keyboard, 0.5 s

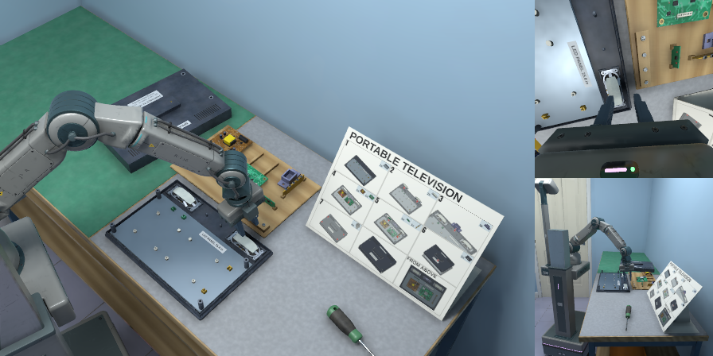R -58 1206 903, 13 99 4, 74 -12 67, 35. Base. Camera 1286, -1 75 66, 100 1 0

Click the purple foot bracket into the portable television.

> d37 r22 w62 i19 e22 l29 z11
